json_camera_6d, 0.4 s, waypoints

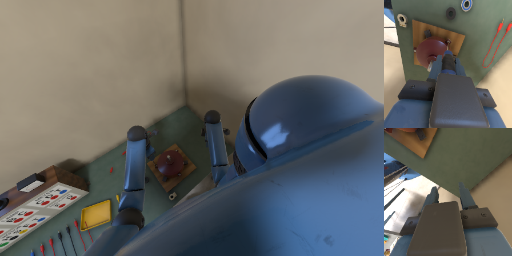R 96 78 855, 0 56 83, 4 -83 56, 52. L -229 152 789, 0 56 83, -71 -59 40, 30. Base. Camera 951, 0 -56 -83
{"right": {"position": [0.096, 0.078, 0.855], "rotation": [-0.999, -0.035, 0.024, 0.042, -0.825, 0.563], "gripper": 0.052}, "left": {"position": [-0.229, 0.152, 0.789], "rotation": [-0.709, 0.584, -0.395, -0.705, -0.587, 0.398], "gripper": 0.030}, "base": [0.000, 0.000, 0.000]}

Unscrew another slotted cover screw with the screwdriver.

{"right": {"position": [0.096, 0.078, 0.855], "rotation": [-0.999, -0.035, 0.024, 0.042, -0.825, 0.563], "gripper": 0.052}, "left": {"position": [-0.228, 0.148, 0.784], "rotation": [-0.960, 0.236, -0.153, -0.282, -0.797, 0.535], "gripper": 0.020}, "base": [0.000, 0.000, 0.000]}
